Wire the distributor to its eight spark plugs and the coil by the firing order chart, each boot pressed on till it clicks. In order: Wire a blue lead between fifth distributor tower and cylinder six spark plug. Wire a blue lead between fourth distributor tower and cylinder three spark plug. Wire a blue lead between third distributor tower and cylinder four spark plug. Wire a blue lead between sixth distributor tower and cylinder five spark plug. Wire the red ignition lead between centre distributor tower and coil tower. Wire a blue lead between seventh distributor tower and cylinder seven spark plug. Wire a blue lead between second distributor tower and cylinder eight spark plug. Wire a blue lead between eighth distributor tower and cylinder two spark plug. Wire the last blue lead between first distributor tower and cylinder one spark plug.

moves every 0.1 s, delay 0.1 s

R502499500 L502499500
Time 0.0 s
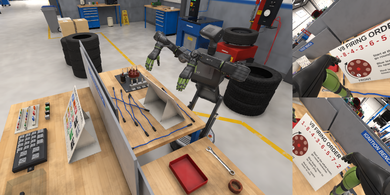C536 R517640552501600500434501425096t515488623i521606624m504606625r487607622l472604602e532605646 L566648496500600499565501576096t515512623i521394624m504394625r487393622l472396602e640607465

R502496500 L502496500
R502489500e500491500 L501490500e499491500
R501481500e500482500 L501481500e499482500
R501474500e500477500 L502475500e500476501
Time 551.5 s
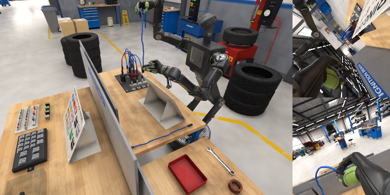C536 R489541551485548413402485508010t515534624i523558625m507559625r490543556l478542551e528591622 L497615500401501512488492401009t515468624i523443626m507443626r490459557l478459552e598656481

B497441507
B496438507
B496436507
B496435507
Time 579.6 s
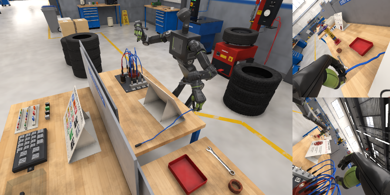C536 R480618659480582446527451417026t515526624i524567625m506568625r490541566l479539559e501645748 L584670461499600499470501596010t515466624i523442625m506441625r490457556l478458551e627645540

R506493490497497508500 L487443493498503501500
R506494490497498508500 L487444493498503501500
R505494490497497508500 L486445494498503500500
R505493491497497508500 L484447496498503500500
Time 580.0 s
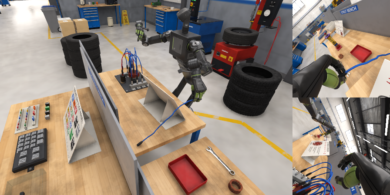C536 R482615653473577442536452420026t515526624i524567625m506568625r490541566l479539559e499646744 L578647458498600498474502597010t515466624i523442625m506441625r490457556l478458551e615635536

R505493490497497508500 L479450501497505501500
R506494490497497508500 L474454506497507502500
R506494490497497508500 L469461511496509502500
R506494490497497508500 L464466516495510502500
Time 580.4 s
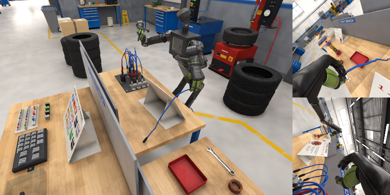C536 R484613648467571437545454424026t515526624i524567625m506568625r490541566l479539559e498646740 L569626457497600495482504598010t515466624i523442625m506441625r490457556l478458551e602621536

R505494490497498508500 L463472518495511502500
R505494490497497508500 L467477517496510501500
R505494490498497508500 L470481516497509501500
R505493490498497508500 L470481516497509502500
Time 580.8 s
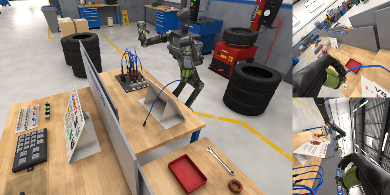C536 R485610643462564433554456428026t515526624i524567625m506568625r490541566l479539559e496647736 L554615463494599490496510599010t515466624i523442625m506441625r490457556l478458551e594617538

R506493490497497508500 L470481516497509502500
R506494490497497508500 L471481516497509502500
R505494490497497509500 L471481517497509502500
R505494490497498508500 L473480517497509503500
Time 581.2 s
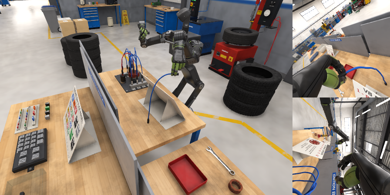C536 R487607637458557429562461432026t515526624i524567625m506568625r490541566l479539559e495646731 L541607469491599486509514599010t515466624i523442625m506441625r490457556l478458551e588613541

R505494490497498508500 L475479518497508503500
R506494490497497508500 L478478518498508504500
R505493490497497508500 L480477519499508505500
R505493490497497508500 L484475520500507506500
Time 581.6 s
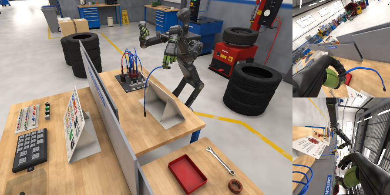C536 R489605632455548425569466436026t515526624i524567625m506568625r490541566l479539559e494646727 L529599475485598484521519596010t515466624i523442625m506441625r490457556l478458551e582609544

R505494490497497508500 L488474521501507507500e497488504
R505494490497497508500 L491473522502507508500
R505494490497497508500 L495471523503506509500
R505494490497497508500 L496471524503506510500
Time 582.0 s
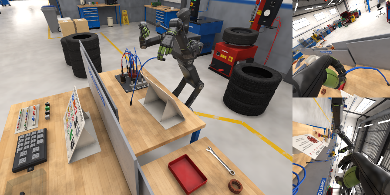C536 R491602627453540421576472441026t515526624i524567625m506568625r490541566l479539559e493646722 L523588483474596487529520593010t515466624i523442625m506441625r490457556l478458551e581604545

R505494490497497508500 L498470524504506510500
R505494490497497508500 L499470524505506510500
R505494490497498508500 L499469524505506511500t500481493
R505493490497498508500 L498470525504506511500
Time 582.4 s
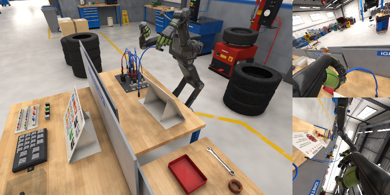C536 R492600622453531417581479446026t515526624i524567625m506568625r490541566l479539559e492646718 L521576493460591495534520592010t515466624i523442625m506440625r490457556l478458551e580600547

R505494490498497508500 L499470524504505510500
R504494489498497508500 L499470524504505510500
R503494489497497508500 L499470525505506511500
R503495489497498507500 L498470525505506511500
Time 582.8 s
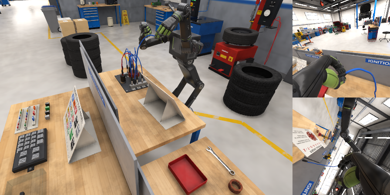C536 R494597616453522415585487450026t515526624i524567625m506568625r490541566l479539559e492645713 L519563503446584504539520590010t514466624i523442625m506440625r490457556l478458551e579595549

R502496489498498506500 L499470525504506510500
R501496489498498505500 L499470525504506510500
R500496489498498505500 L499470524504506511500
R500497489498499505500 L498470524504506511500
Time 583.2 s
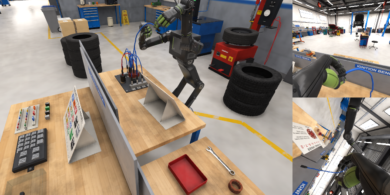C536 R495595611454515412588494453026t515526624i524567625m506568625r490541566l479539559e492645708 L518551514435574515544521588010t514466624i523442625m506440625r490457556l478458551e578590552

R499497489499499504500 L498471524505505510500
R499497489499499503500 L498471524505505510500
R498498491499499503500 L498472524504506510500
R498499492 L498472523504506510500
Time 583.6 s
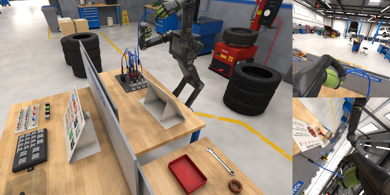C536 R494594605455510411589498455026t515526624i524567625m506568625r490541566l479539559e492644704 L516538524426562525547522585010t513466624i523442625m506440625r490457556l478458551e576586556

R498499493 L499475521503505509500t503481493i499509497m500510496
R498499494 L499479518503504508500
R497499495499500501500 L499483515502503506500
R498499496 L500486512502502505500
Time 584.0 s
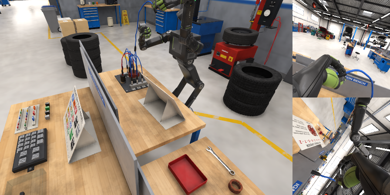C536 R493594601456509411589500455026t515526624i524567625m506568625r490541566l479539559e492643701 L515528532421551534551525582009t514466624i524442625m506440625r490457556l478458551e575582559

R499499497 L500488510502502504500
R499499497 L500490509502502503500
L500494506501501502500
hold
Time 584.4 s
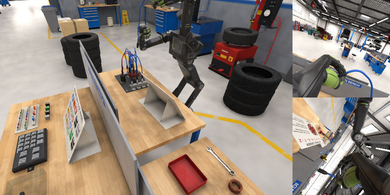C536 R492594599456508411590500455026t515526624i524567625m506568625r490541566l479539559e492643700 L514523536419545538552525582009t514466624i524442625m507440625r490457556l478458551e574580561

L501499502
hold
hold
hold
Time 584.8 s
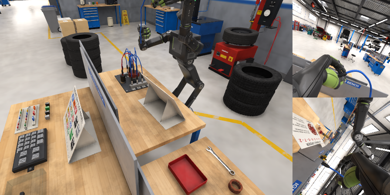C536 R492594599456508411590500455026t515526624i524567625m506568625r490541566l479539559e492643699 L514522537419544538552526582009t514466624i524442625m507440625r490457556l478458551e574580561

hold
L502499503t504481494
hold
hold
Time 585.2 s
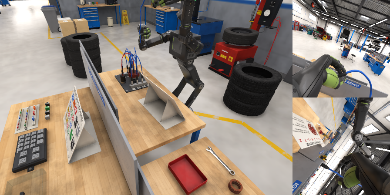C536 R492594599456508411590500455026t515526624i524567625m506568625r490541566l479539559e492643699 L514522537419544538552526582010t514466624i524442625m507440625r490457556l478458551e574580561

hold
hold
hold
hold
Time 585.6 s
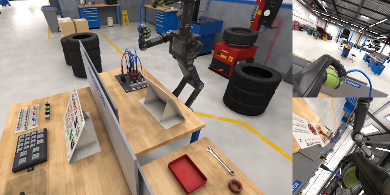C536 R492594599456508411590500455026t515526624i524567625m506568625r490541566l479539559e492643699 L515522537419544538552526582010t514466624i524442625m507440625r490457556l478458551e574581561

hold
hold
hold
hold
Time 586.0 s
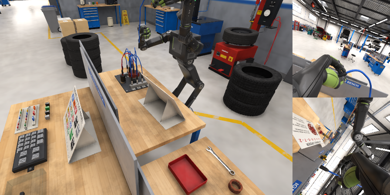C536 R492594599456508411590500455026t515526624i524567625m506568625r490541566l479539559e492643699 L515522537419544538552526582010t514466624i524442625m507440625r490457556l478458551e574581561

hold
hold
hold
hold
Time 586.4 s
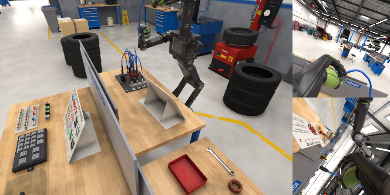C536 R492594599456508411590500455026t515526624i524567625m506568625r490541566l479539559e492643699 L515522537419544538552526582010t514466624i524442625m507440625r490457556l478458551e574581561

hold
hold
hold
R500500500t500499500i500501500m500501500 Lt504481493
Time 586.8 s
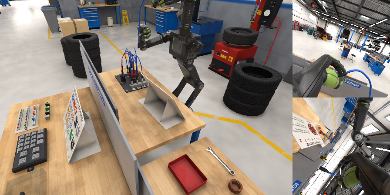C536 R492594599456508411590500455026t515526624i524567625m506568625r490541566l479539559e492643699 L515522537419544538552526582010t514466624i524442625m507440625r490457556l478458551e574581561

R498504492502499501500
R496509483503498501500
R494512475504498501500
R493514472504498502500
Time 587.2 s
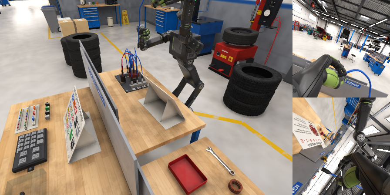C536 R491597595457510410590502457028t515525625i524568625m506568625r490541566l479539559e492643697 L515522537419544538552526582010t515466624i524442625m507440625r490457556l478458551e574581561

R493511474503499502500 L501499501
R493507478502500501500e502493485
R493503483501500500500e499488492
R494501487e499489494
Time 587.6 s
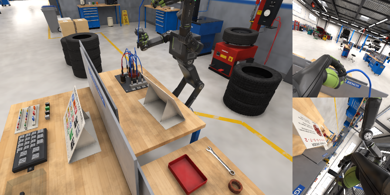C536 R487602582458514410591506459028t515525625i524568625m506568625r490541566l479539559e494640689 L514523537419544538552526582010t515466624i524442625m507440625r490457556l478458551e574581561

R495500492
R497500495
R499500498
hold
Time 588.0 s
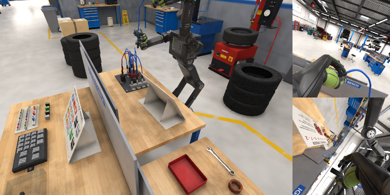C536 R485603578459514410591506459028t515525625i524568625m506569625r490541566l479539559e494637687 L515522537419544538552526582010t515466624i524442625m507440625r490457556l478458551e574581561

hold
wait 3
R500498502
hold
hold
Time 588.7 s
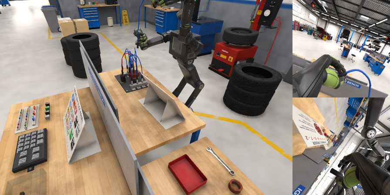C536 R485603578458514410591506459028t515525625i524568625m506569625r490541566l479539559e494637687 L515522537419544538552526582010t515466624i524442625m507440625r490457556l478458551e574581561

hold
R498498502498500501500t500506500i500495500m500495500
R496498502497500502500
R496499502497500501500i500495500m500495500
R498499502t500505500i500494500m500495500
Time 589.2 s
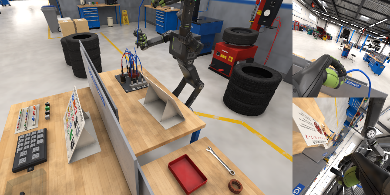C536 R484603578458512410591506459023t515528625i524566626m506566626r490541566l479539559e494638687 L515522537419544538552526582010t515466624i524442625m507440625r490457556l478458551e574581561

R500499502499500500500t500504500i500495500m500495500
Rt499505500i500494500m500494500
Rt499500500i500499500m500494500
Rt500505499i499497499m500498499
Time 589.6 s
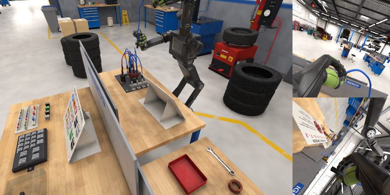C536 R483603578458510410591505459012t515533625i524560626m506559626r490541566l479539559e494639687 L515522537419544538552526582010t515466624i524442625m507440625r490457556l478458551e574581561

Rt501513496i498494498m500496497r500500498l500500499
Rt502521493i498491497m499494496r500500497l500500497
Rt502521492i498490496m499492496r500500497l501500497
Ri498489496m499490496r500500497
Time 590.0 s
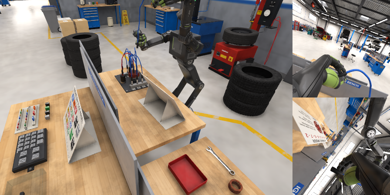C536 R483603578458510410591505459010t515534625i524559626m506558625r490541564l479539558e494639687 L515522537419544538552526582010t515466624i524442625m507440625r490457556l478458551e574581561

Rr500500497l501501498
Rr500500497l500500498
Rr500500497l500500498
Rr500500497l500500498
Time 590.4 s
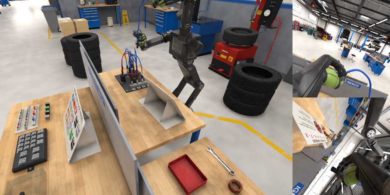C536 R483603578458510410591505459009t515535624i523559626m506558626r490540561l479539555e494639687 L515522537419544538552526582010t515466624i524442625m507440625r490457556l478458551e574581561

hold
Rt502516495i499491497m500493497
Rt501506498i500497499m500497499r500501500
Rt500499500i500501500m500501500r500500501l500500501
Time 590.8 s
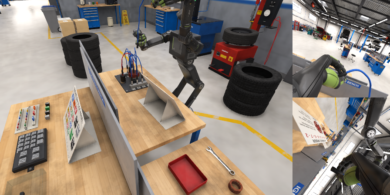C536 R483603578458510410591505459009t515534624i524559626m506558626r490540558l479539553e494639687 L515522537419544538552526582010t515466624i524442625m507440625r490457556l478458551e574581561

Rt500497500i499503500m500503500
Rt500497500i499504500m500504500
hold
Ri500502500m500503500r500500502l500500502
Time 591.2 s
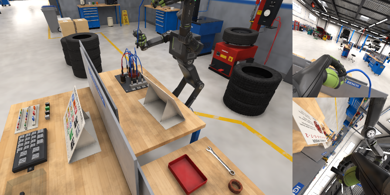C536 R483603578458510410591505459015t515531625i523562626m506561626r491540559l479539554e494639687 L515522537419544538552526582010t515466624i524442625m507440625r490457556l478458551e574581561

hold
R500498501i501500500r500500502
R500498500r500500502l500500502
R500498499
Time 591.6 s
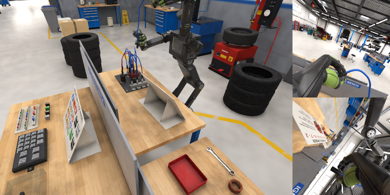C536 R483603578458510410591505459018t515530624i523564626m506564626r491540561l478539555e494639687 L515522537419544538552526582010t515466624i524442625m507440625r490457556l478458551e574581561

R500498499m501500500r500500502
Rr500500502l500500502
R500499502
Rr500500502
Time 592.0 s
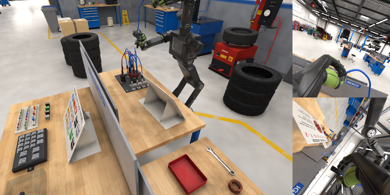C536 R483602577458510410591505459019t515530625i524563626m506564626r491540564l478539557e494638686 L515522537419544538552526582010t515466624i524442625m507440625r490457556l478458551e574581561

Rl501500501
hold
R501499502
Rt500506500i500494500m500494500
hold
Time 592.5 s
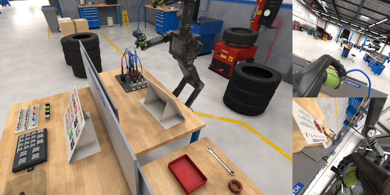C536 R483602577458510410591505459018t515530625i524563626m507564626r491540566l479539559e494638686 L515522537419544538552526582010t515466624i524442625m507440625r490457556l478458551e574581561

Rt500506500i500493500m500494500
Rt500502499i499497499m500498499
Rt501509497i499494498m499496498
Rt502517494i498492496m499493496r499500497l500500498
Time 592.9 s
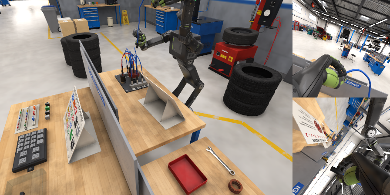C536 R483602577458510410591505459012t514532625i524559626m507558626r491540566l479539559e494638686 L515522537419544538552526582010t515466624i524442625m507440625r490457556l478458551e574581561

Rt503522492i498489496m499491496
Rr500500497l501500497
Rr500500497
Rm500491496l501501498
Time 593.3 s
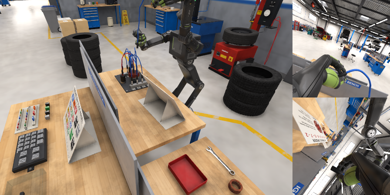C536 R483602577458510410591505459009t514534624i524559626m506558625r490540562l479539556e494638686 L515522537419544538552526582010t515466624i524442625m507440625r490457556l478458551e574581561

Rr500500497l500500498
hold
Rr500501497l500500498
hold
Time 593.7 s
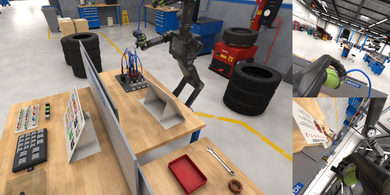C536 R483602577458510410591505459009t515534624i524559626m507558625r490540559l479540554e494638686 L515522537419544538552526582010t515466624i524442625m507440625r490457556l478458551e574581561

hold
Rr500501498l500501498 L501499502
L501502499501501501500e503504494
L500506495502502501500e507508490
Rr499502499l500501499 L500511490503503501500e508512487
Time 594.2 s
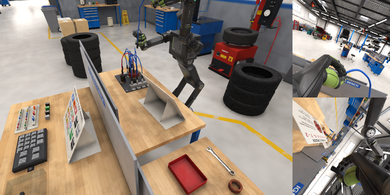C536 R483602577458510410591505459009t515534624i524559626m507558625r490542556l478541551e494638686 L515523536419544539552525581010t515466624i524442625m507440625r490457556l478458551e574581560

L500515488504504502500e509517483
L501519489505505503500e511523479
L501524492506506503500e512528478
L502529496507507502500e516533477
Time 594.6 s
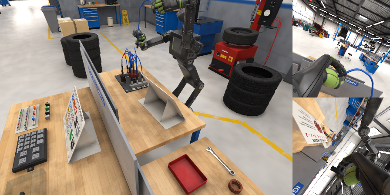C536 R483602577458510410591505459009t515534624i524559626m507558625r490543556l478542551e494638686 L514531531420539546557522579010t515466624i524442625m507440625r490457556l478458551e579588552

L503533501507509502500e519536477
L503536506507510503500e524539477
L504539511508511502500e528541480
L505541516508512502500e530540483
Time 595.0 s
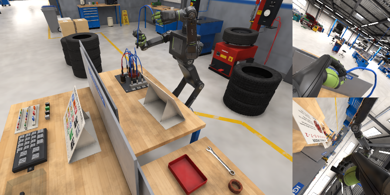C536 R483603577458510410591505459009t515534624i524559626m507558625r490543556l478542551e494638686 L515546532426531560566516573010t515466624i524442625m507440625r490457556l478458551e587604542

L505541518507512501500e533537487
L505540520506512501500e533531490
Re500499498 L506537520506511501500e532525493
L506532518505509500500e528519496
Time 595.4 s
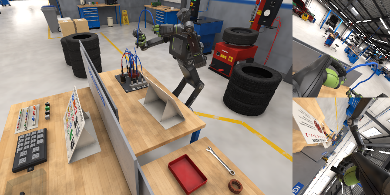C536 R483603577458510410591505459009t515534624i524559626m507557625r490543556l478542551e494639686 L517564540437523574577510562009t516466624i524442625m507440625r490457556l478458551e602619536

L506525515504508500500e523513498
L505519512503506500500e516509499
L503512509502504500500e510507500
L502505505
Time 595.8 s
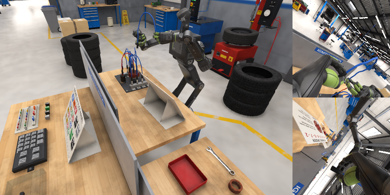C536 R483602577458510410591505459009t515534624i524559626m507557625r490543556l478542551e494638686 L519574545445518581583507555009t516466624i524442625m507440625r490457556l478458551e613626535

hold
hold
hold
R504503507499504500500 L497510507500501500500
R507508513499509500500 L494522512501502500500
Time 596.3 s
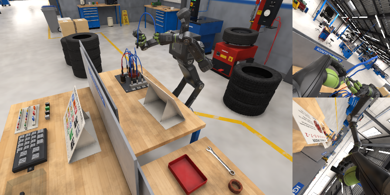C536 R483602577458510410591505459009t515534624i524559626m507557625r490543556l478542551e494638686 L520575546446518582584507554009t516466624i524442625m507440625r490457556l478458551e614626535

R509511518499513500500 L492531517502502500500
R511513521498515500500 L491536519502502501500
R514515523498516499500 L489542521502503501500
R514517523498517499500 L488546522502504501500
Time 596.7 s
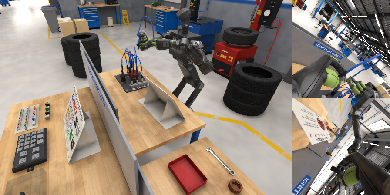C536 R485607584443508418582505443009t515534624i524559626m507557625r490543556l478542551e493644695 L516587552448516584585506552009t516466624i524442625m507441625r490457556l478458551e617633536

R513517524498519499500 L488548523503504500500
R512518524498520499500 L488548523503504500500e503523506
R511518524497520499500 L488548524502504500500
R510519524497519499500 L490548525502503500500
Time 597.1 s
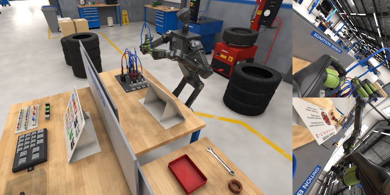C536 R490614593426507434567502426009t515534624i524559626m507557625r490543556l478542551e498656698 L511605559452513587588505547009t516466624i524442625m507441625r490457556l478458551e620644539

R508522525498518499500 L492546527503503501500
R506528526499518499500 L494546528503504501500
R503533527499516499500 L497545529502504500500
R501538527499515499500 L499546531502504500500
